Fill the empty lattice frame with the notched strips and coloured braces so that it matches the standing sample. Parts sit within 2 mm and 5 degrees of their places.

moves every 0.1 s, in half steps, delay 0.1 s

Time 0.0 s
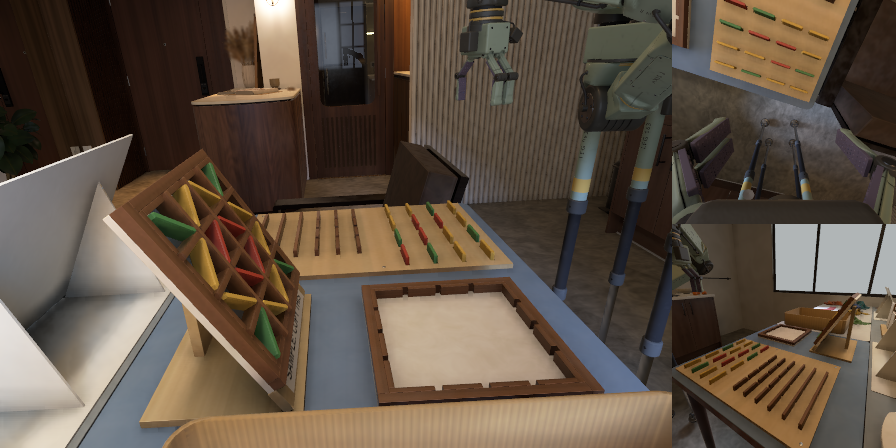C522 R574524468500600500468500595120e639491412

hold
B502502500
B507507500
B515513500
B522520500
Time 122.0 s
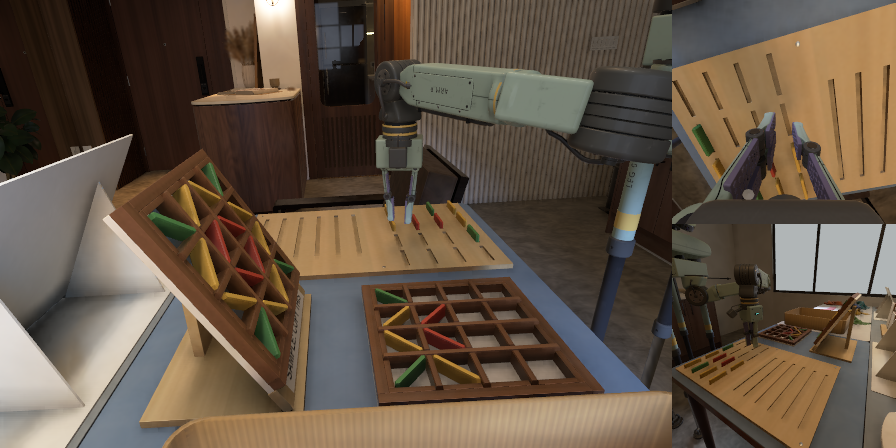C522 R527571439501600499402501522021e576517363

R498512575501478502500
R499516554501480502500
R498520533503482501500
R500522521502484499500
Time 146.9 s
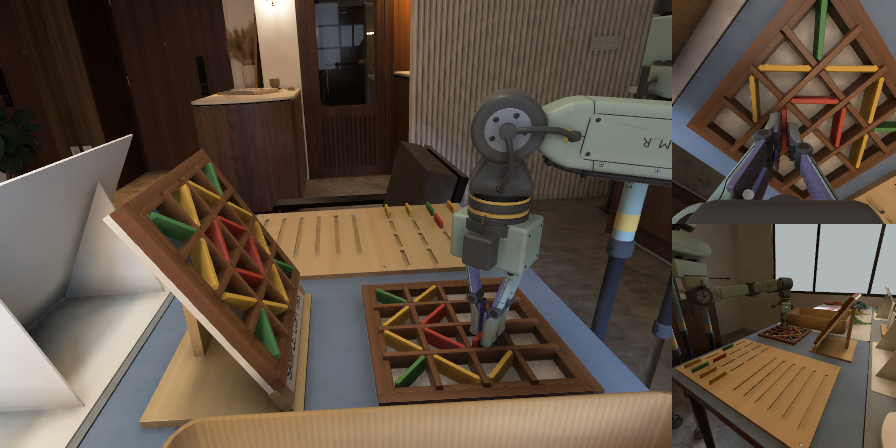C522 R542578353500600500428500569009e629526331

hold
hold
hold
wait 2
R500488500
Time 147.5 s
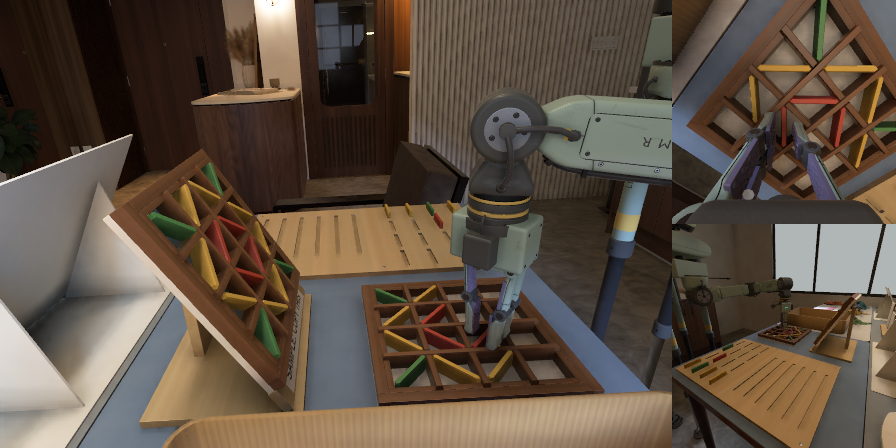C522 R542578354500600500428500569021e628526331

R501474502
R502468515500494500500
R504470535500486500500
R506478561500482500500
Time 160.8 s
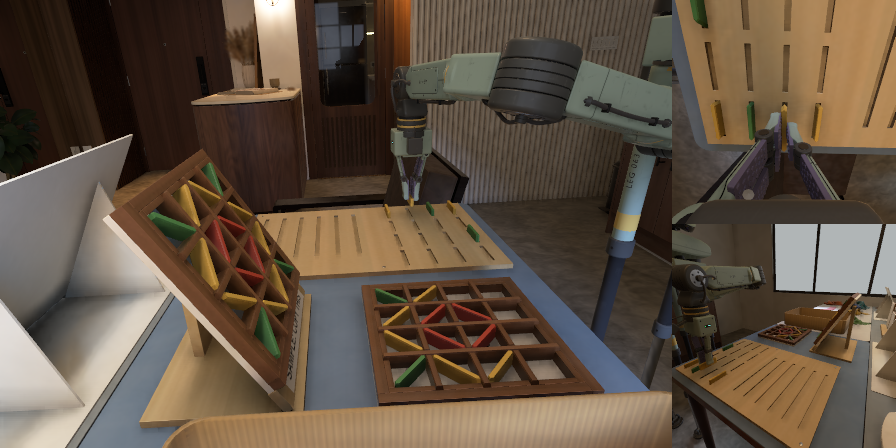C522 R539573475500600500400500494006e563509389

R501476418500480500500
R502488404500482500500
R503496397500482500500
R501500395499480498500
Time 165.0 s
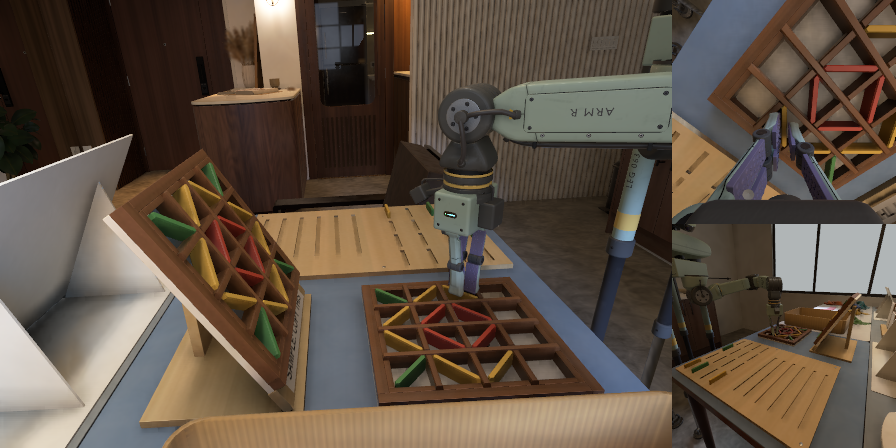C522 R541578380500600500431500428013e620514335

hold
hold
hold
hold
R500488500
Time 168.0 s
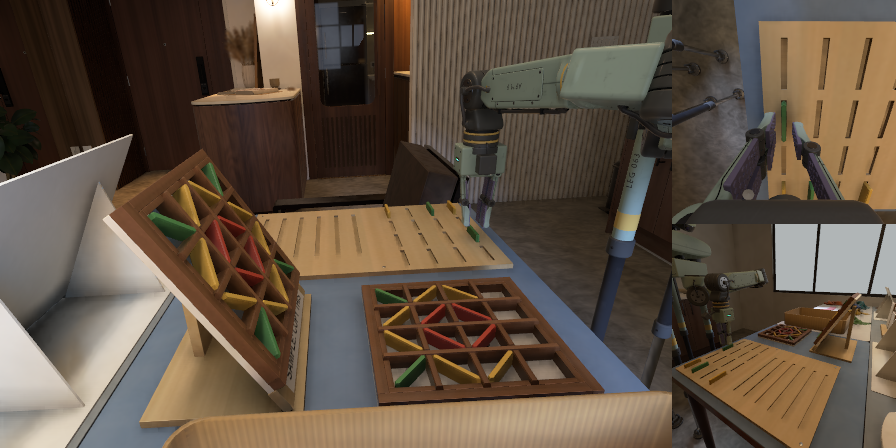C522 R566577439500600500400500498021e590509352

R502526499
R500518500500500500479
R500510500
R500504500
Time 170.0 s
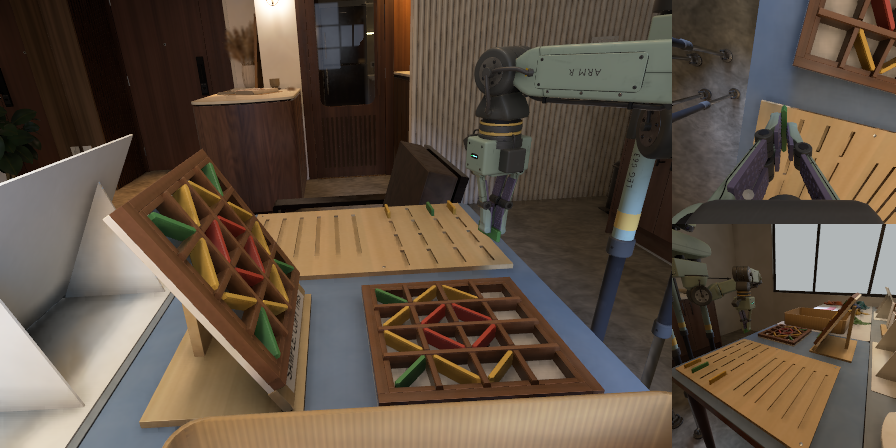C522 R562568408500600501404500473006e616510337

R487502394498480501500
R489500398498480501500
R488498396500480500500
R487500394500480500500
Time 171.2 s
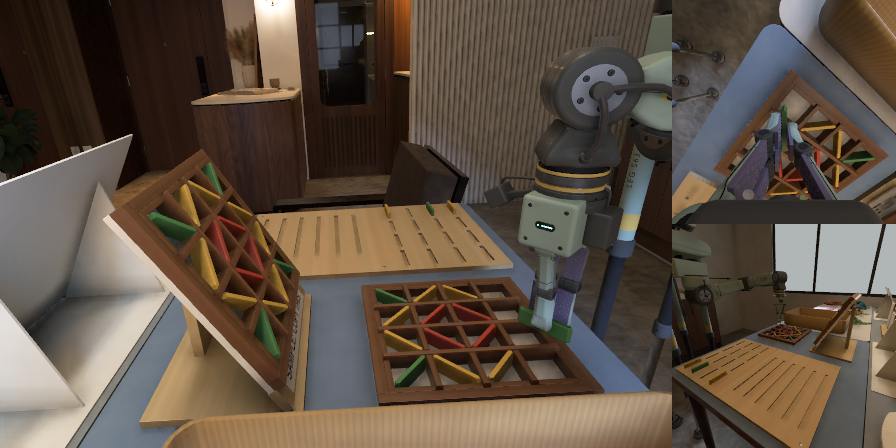C522 R556570344500600501424501435006e644517331

R496518481500484500500
R498514492499490498500
R499512498
R500508500498500501500
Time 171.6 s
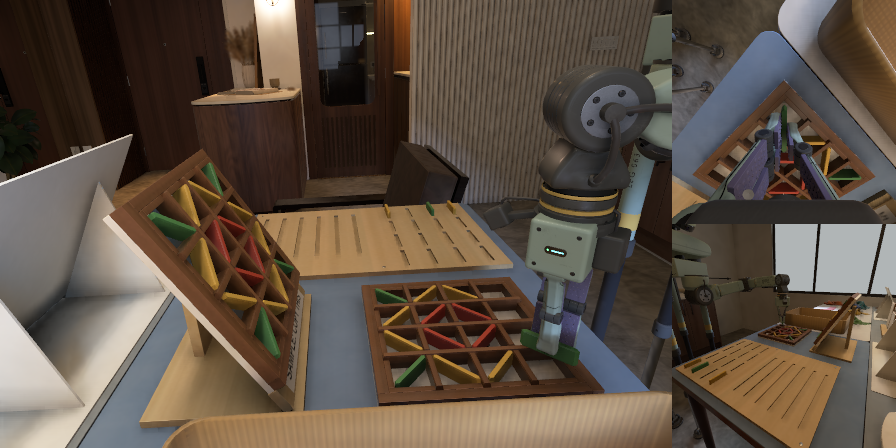C522 R555573341501600500431501428006e644518330

hold
R501502502
hold
hold
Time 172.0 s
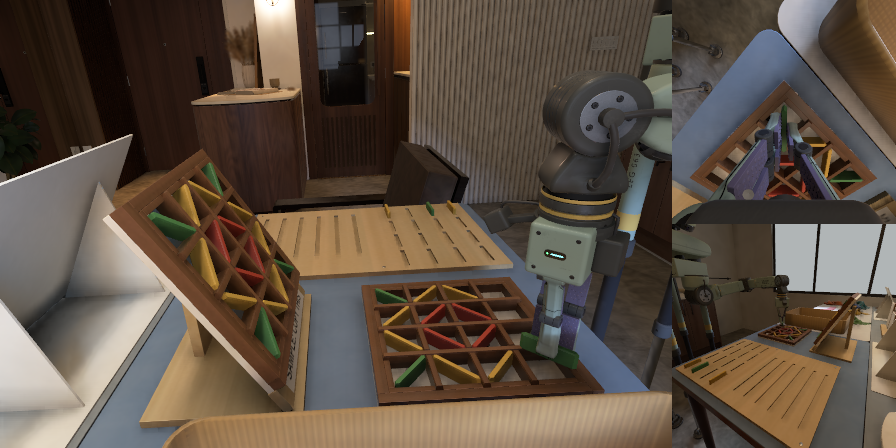C522 R555574341500600500430500428006e645519330

hold
R500502500
R500504500
R500508500
R500510500
R500512500
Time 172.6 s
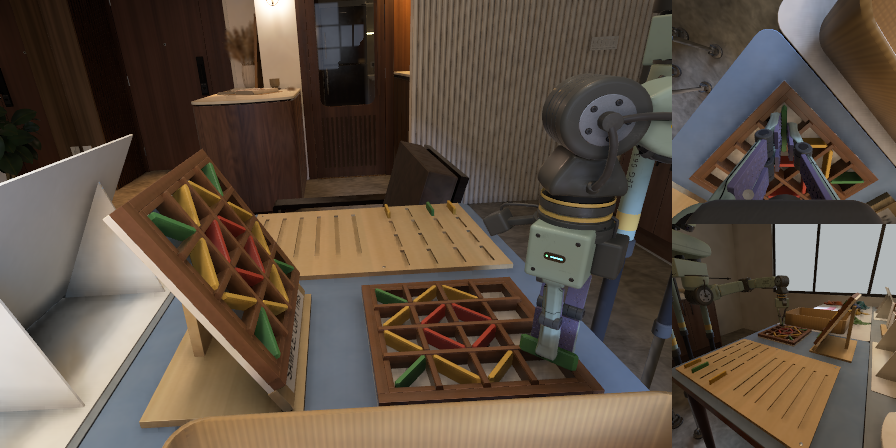C522 R555575341500600500430500428006e645519330

R500512500
R500510500
R500508500
hold
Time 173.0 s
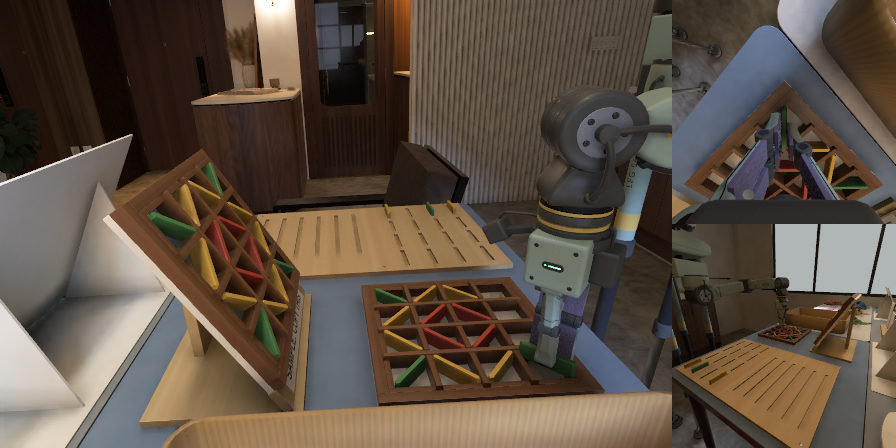C522 R555578341500600500430500428006e645520330

hold
R500500500
hold
R500500500502498499515
hold
R500500500500500500500
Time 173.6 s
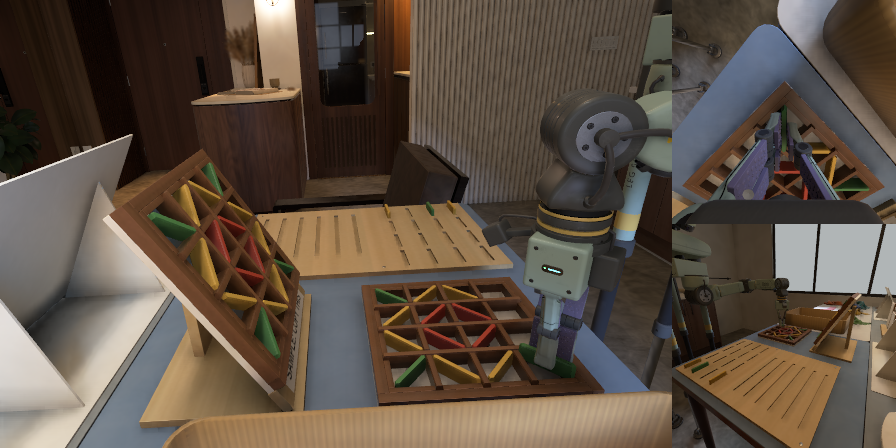C522 R555578341500600500431500428006e645521330

hold
R500500500
hold
hold
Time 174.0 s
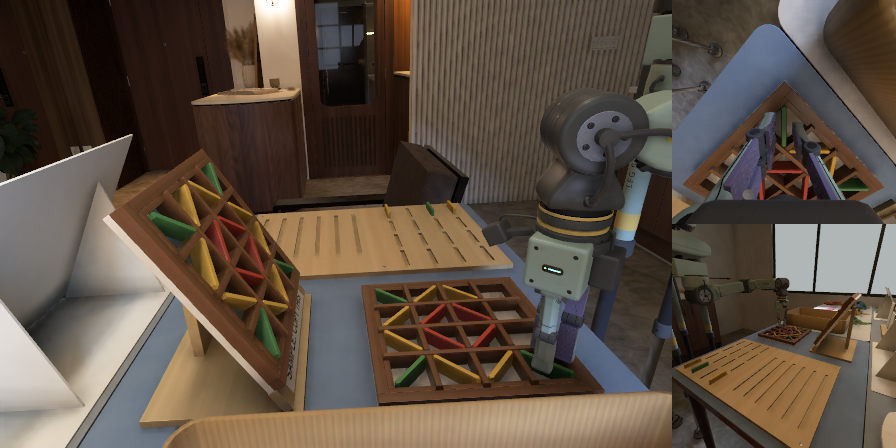C522 R555578341500600500431501428021e645521330

hold
R500488500
R499474503
R500468516500506500500
R503472533500512500500
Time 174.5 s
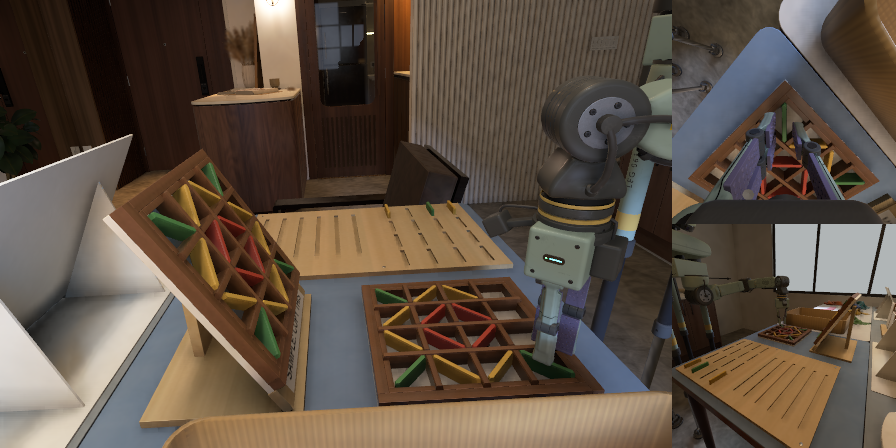C522 R555574342500600500430500429021e644518330

R505478560500516500500
R506486582500516500500
R507494600500516500500
R508498606500514500500
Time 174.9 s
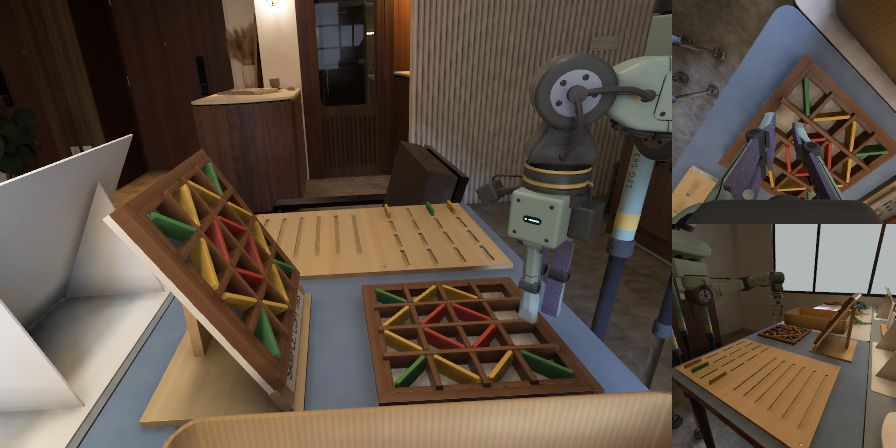C522 R556571356500600500423500436021e643516331

R508500609502514499500e463498503
R508500609502514499500
R507500612502516499500
R508500609502516499500
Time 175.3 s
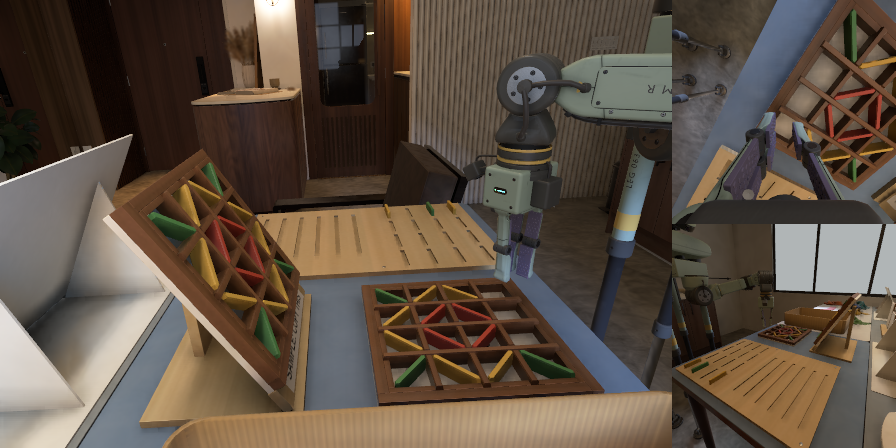C522 R558570379500600500416500445021e636515332

R508500609502514499500
R508500606500514500500
R508500609501516502500
R508500609503516501500
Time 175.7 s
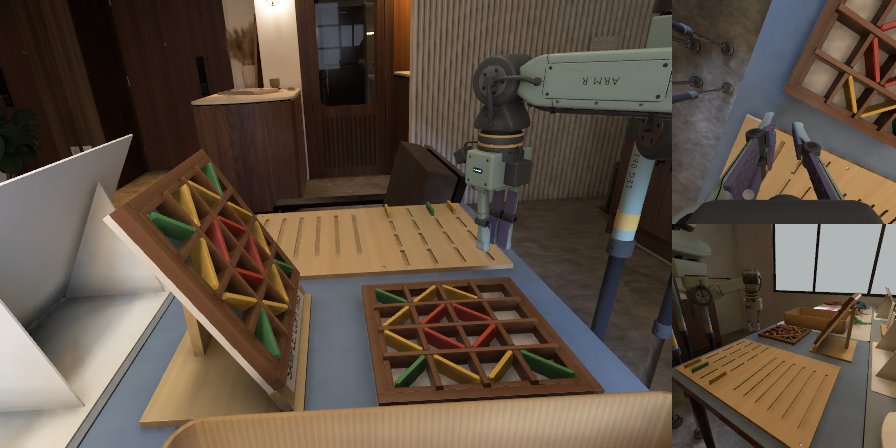C522 R560570403500600499411500455021e622511335

R508500609502514499500
R507500612502514499500
R507500607502514499500
R508500609502516499500
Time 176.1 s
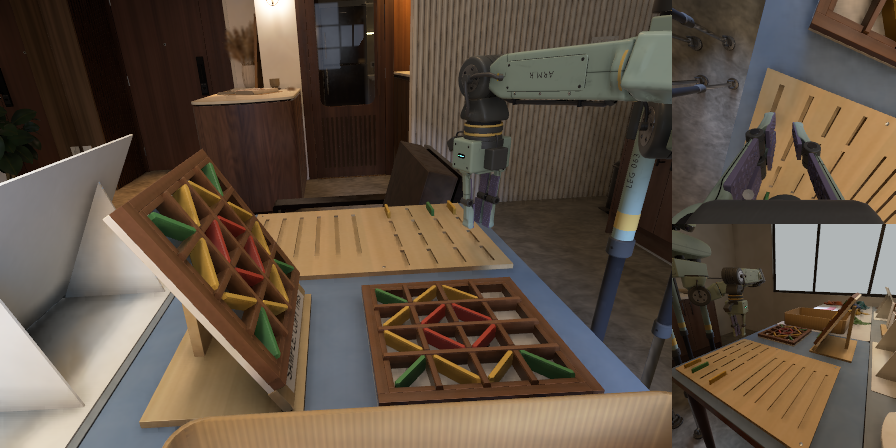C522 R561570426500600500406500465021e603508344

R509500611503516501500
R509500611501516502500
R507500607500514500500
R508500609502514499500
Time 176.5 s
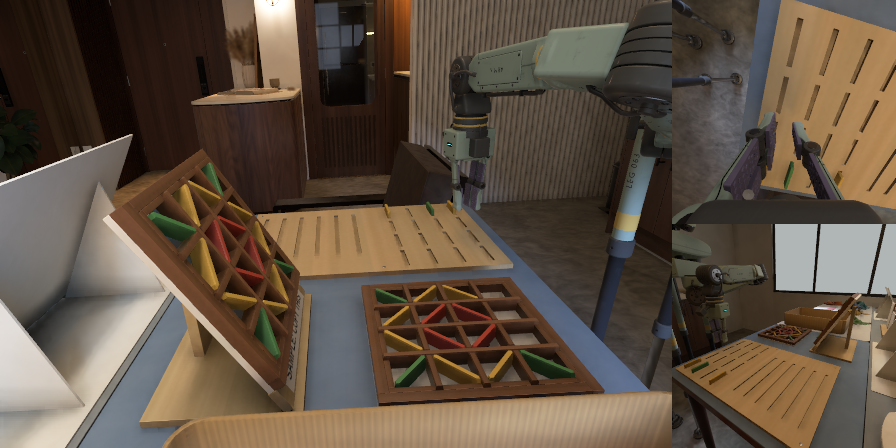C522 R563570450500600499403500477021e584504359

R507504600503514501500
R506508594503516501500
R504512574501516502500e459510568
R503518554501514502500e469516550
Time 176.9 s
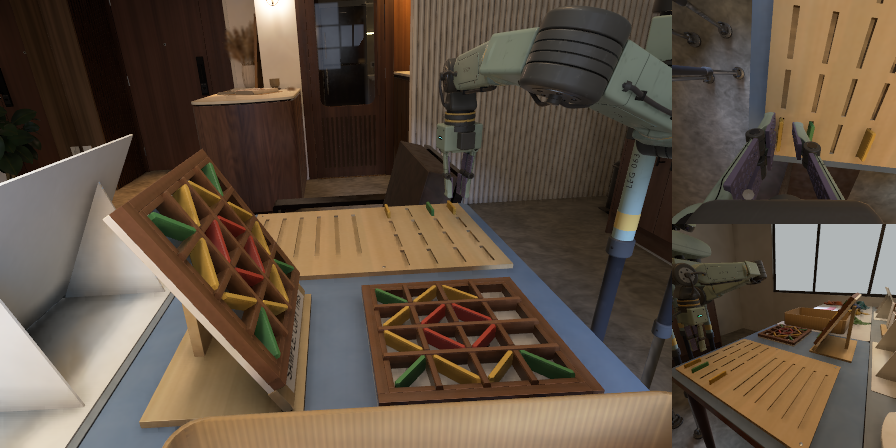C522 R565572471501600500401501487021e570503380

R504520535502514499500
R502520520502514499500
R501514509
R498510501501504502500
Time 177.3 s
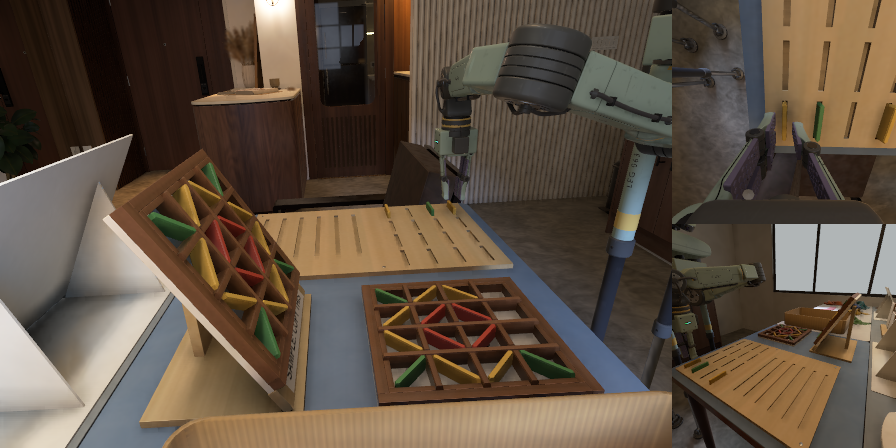C522 R565576478501600500400501498021e565506388

hold
R500502500500500500500
R500500500
hold
hold
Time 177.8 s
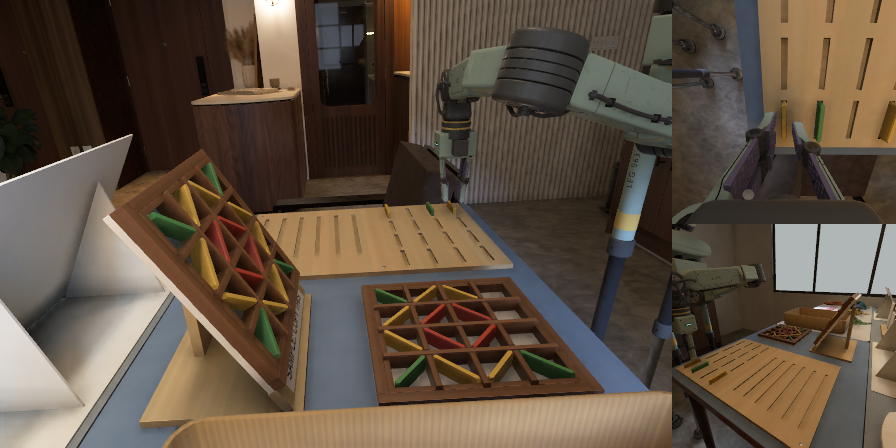C522 R565577478500600500400500498021e564507388

hold
R500514500
R500526500
R503526501
R501518502500500500479
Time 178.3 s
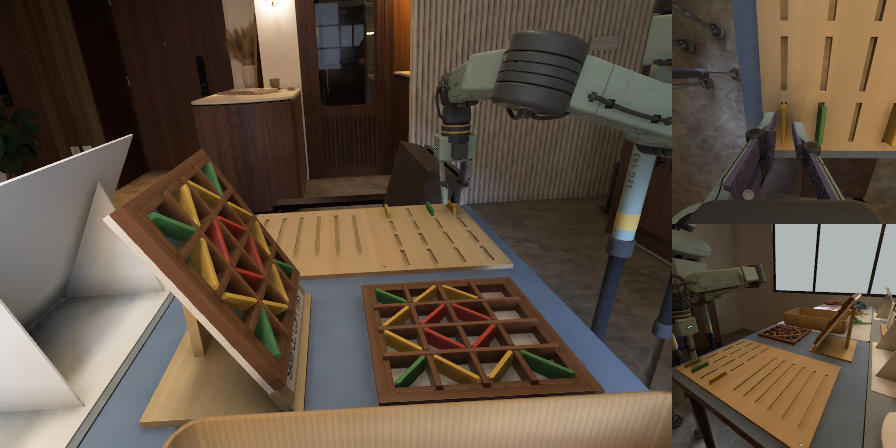C522 R565580478500600500400500498021e564508388

R500510500
R500504500
hold
hold
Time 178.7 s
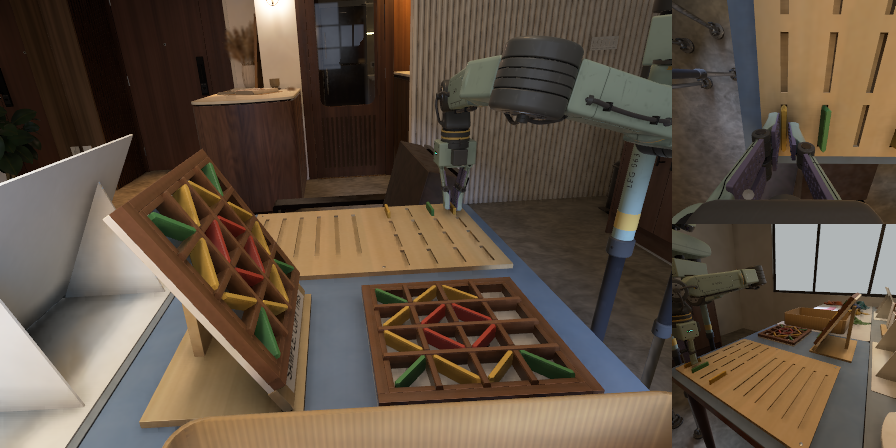C522 R565582478500600500400500498007e563509388

hold
R500476500
R501452497
R498442485500506500500
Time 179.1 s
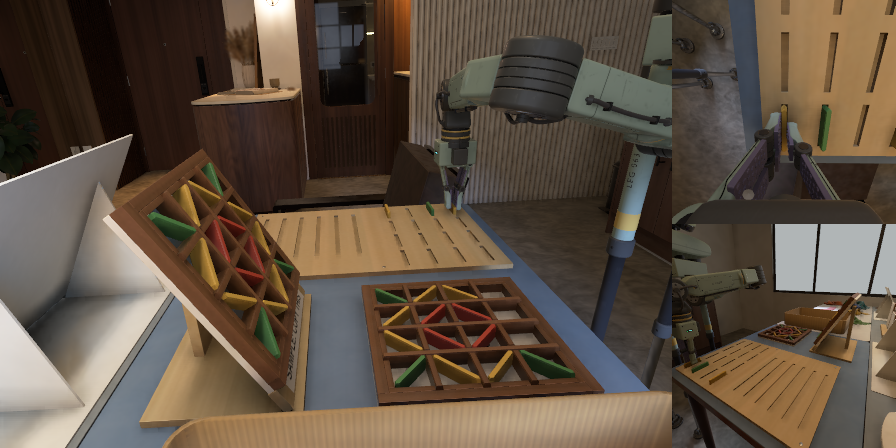C522 R565580478500600500400500498006e564508388

R496450465500512500500
R495462440500516500500
R494476418500516500500
R492488403499516498500
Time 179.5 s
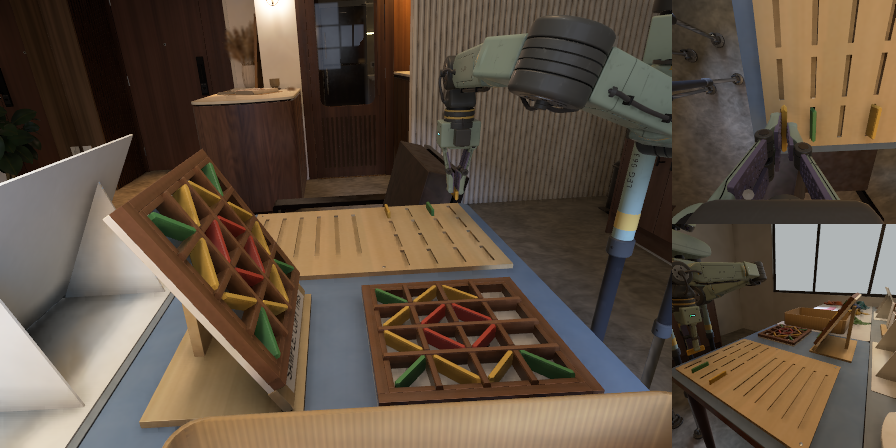C522 R565570471500600500400500506006e569504380

R492498394499516498500
R492502394499516498500
R489500393497516499500
R491500392497516499500
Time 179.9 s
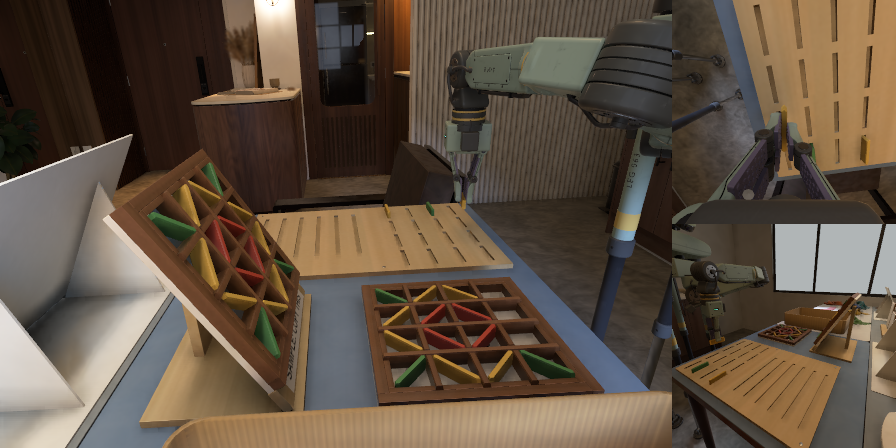C522 R563568449500600501402500518006e582508360

R492500394498516501500
R492500394498516501500
R491502392497516499500
R489502393499516498500
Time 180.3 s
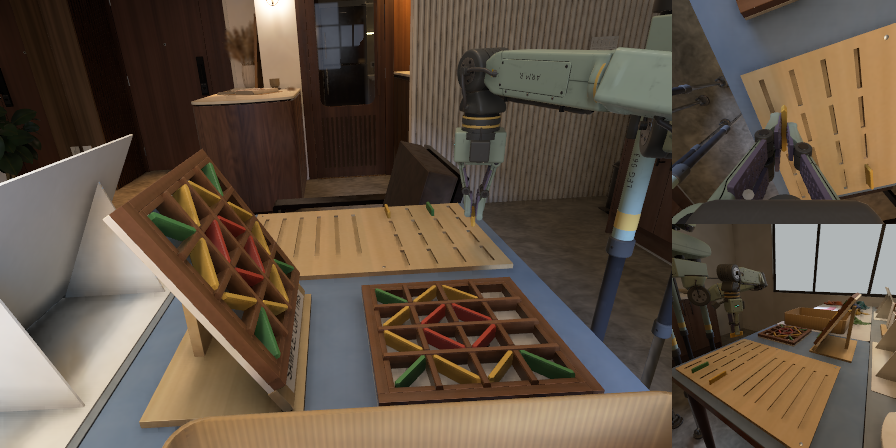C522 R561568425500600501405500530006e600514344

R488500391500516500500
R491500392498516501500
R491500392498516501500e581494476
R491500392497516499500e575488482
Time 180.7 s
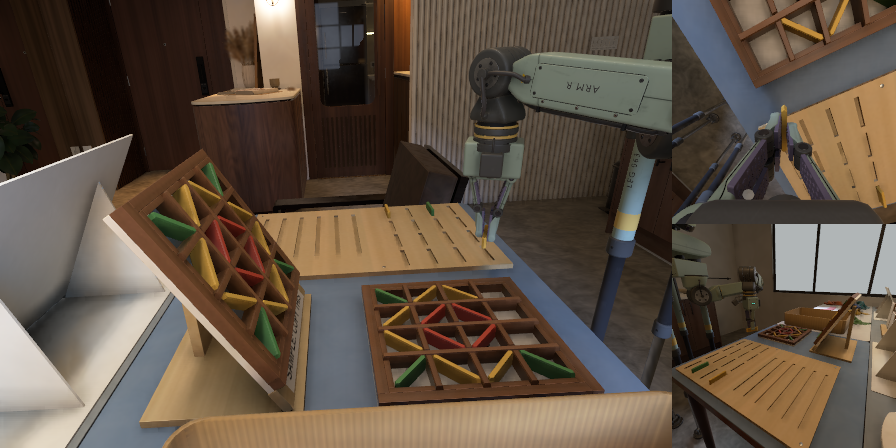C522 R559568402500600501409500541006e618521334

R491500392497516499500e564502486
R491500392500516500500
R490500395500516500500e552494493
R492504398498516501500e547478498
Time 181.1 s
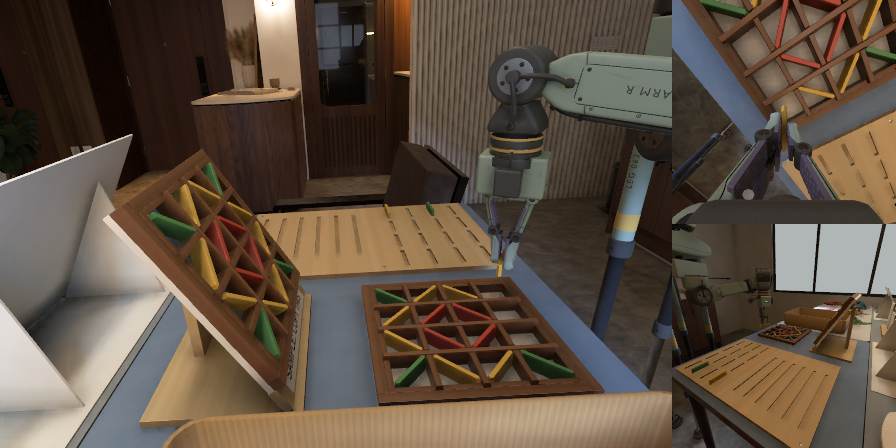C522 R557568379500600501415500552006e632521331

R492508407498516501500e534490499
R494512425498516501500
R493516444498516501500
R497518467497516499500
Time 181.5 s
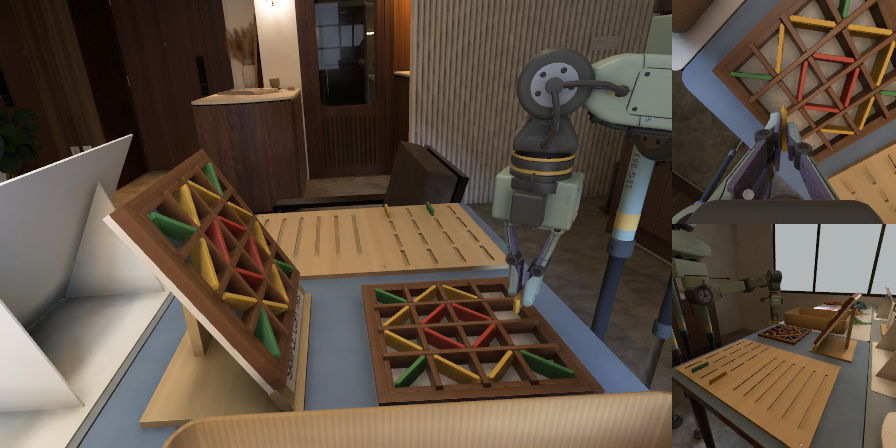C522 R555570359500600501422500562006e640520330

R499518482497514499500
R498514492498508501500
R499510498
R500508500
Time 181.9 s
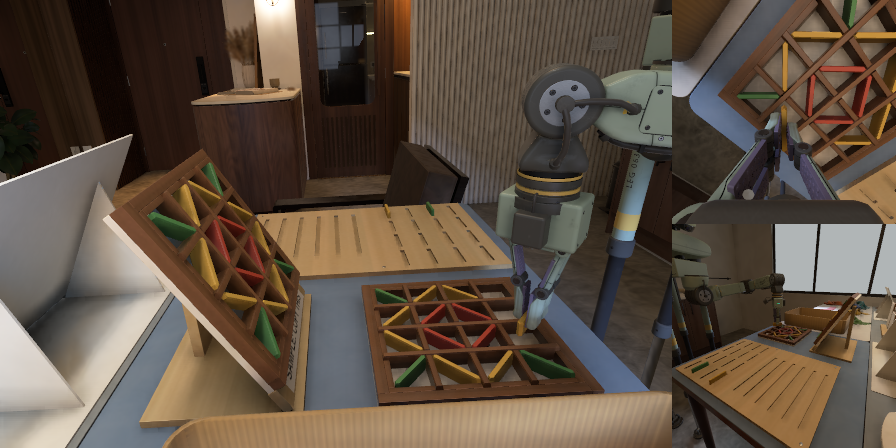C522 R555573354500600500428501569006e641522330

hold
R500502500
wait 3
R501502502
R501506502502500499500
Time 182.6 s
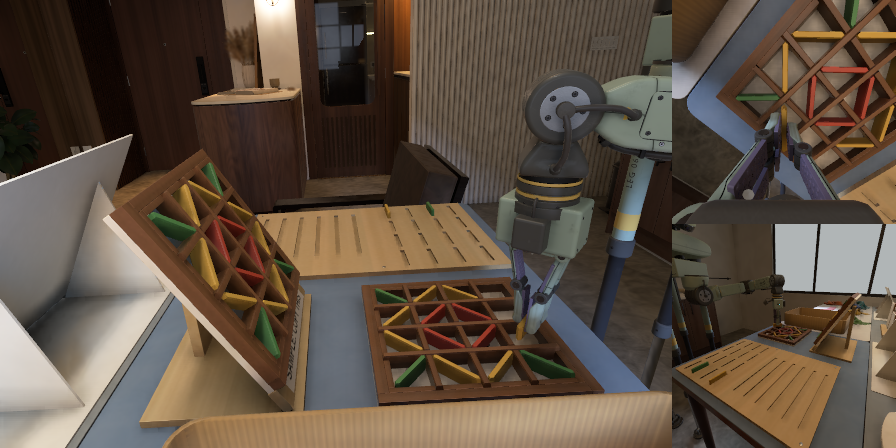C522 R555574354500600500428500569006e641523330

R500508500
R500510500
R500512500
R500512500
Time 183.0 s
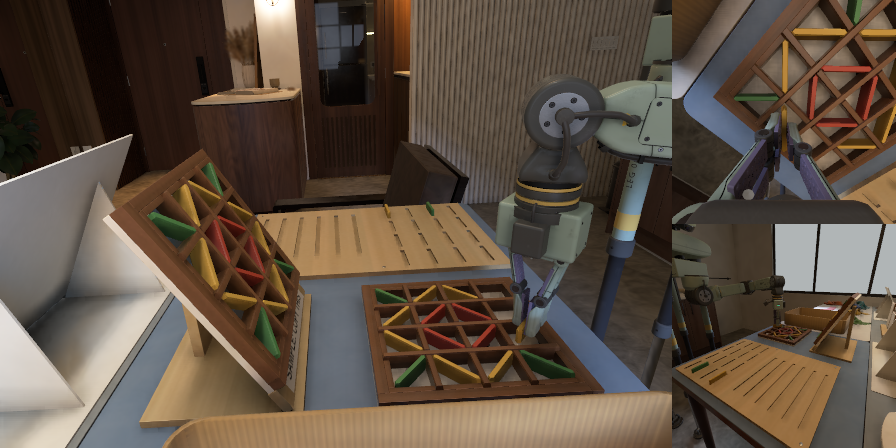C522 R555576354501600500428500569006e641524330

R500510500
R500508500
R500506500
hold
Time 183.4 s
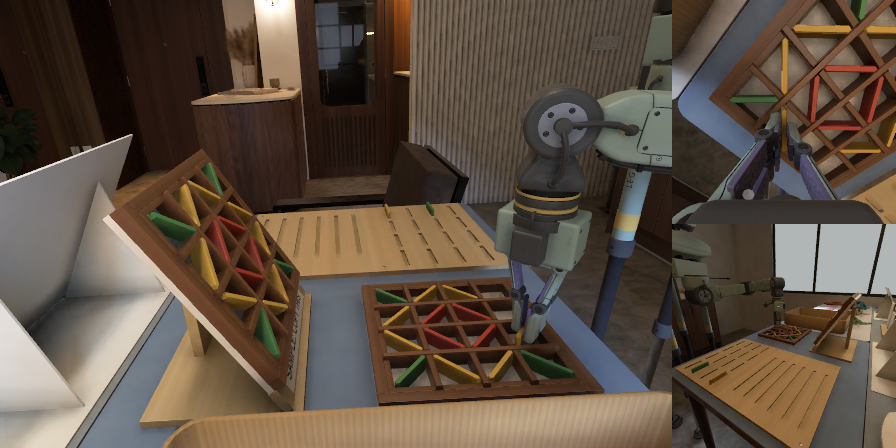C522 R555578354500600500428500569006e641525330

hold
R500500500500502500515
hold
R500500500500500500500
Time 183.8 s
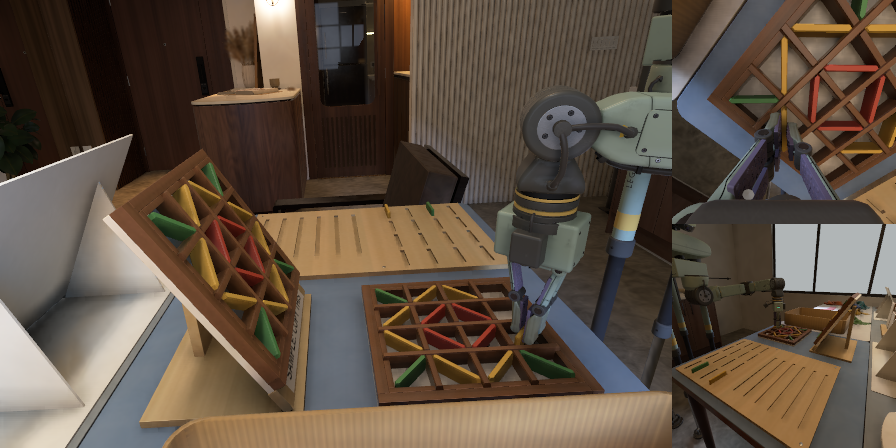C522 R555578354500600500428500570008e641525330

hold
hold
hold
hold
hold
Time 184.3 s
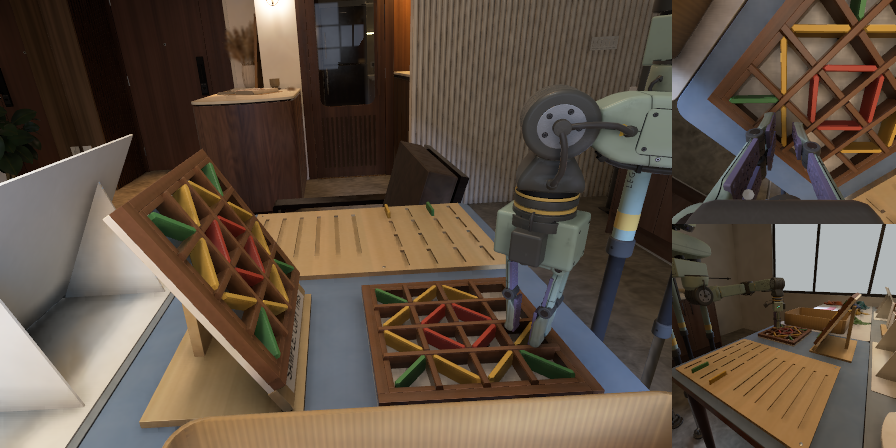C522 R555578354500600500428500570021e641525330

R500488500
R501474502500498500500
R497468515500492500500
R491470533500488500500
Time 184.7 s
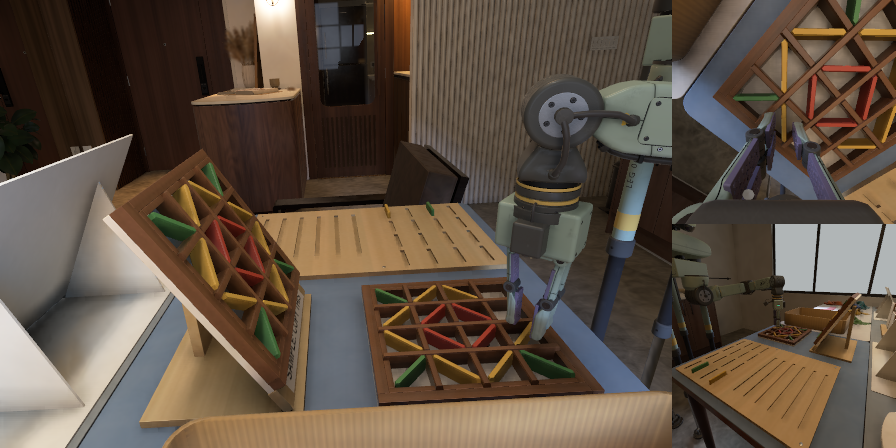C522 R555574355500600500426500568021e641523330

R485480557500486500500
R482486580500484500500
R477494596500484500500
R474498607500484500500
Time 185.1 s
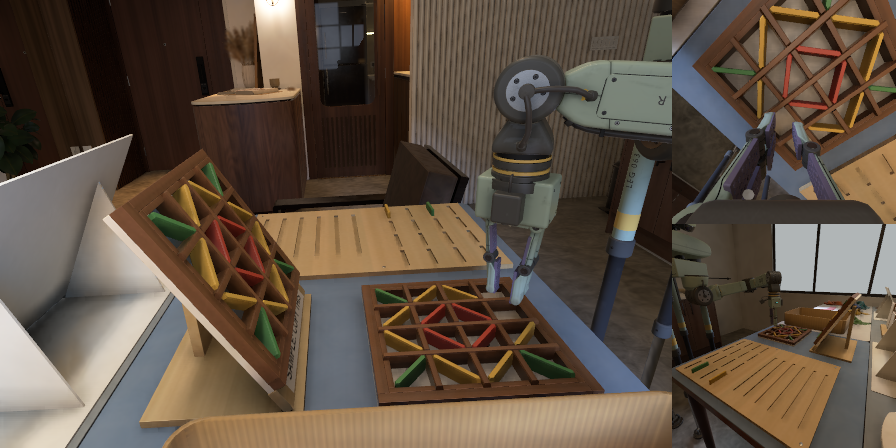C522 R551570371500600500419500559021e631519331

R476500606502484499500
R476500606503484501500
R475500609501484502500
R474500610500484500500
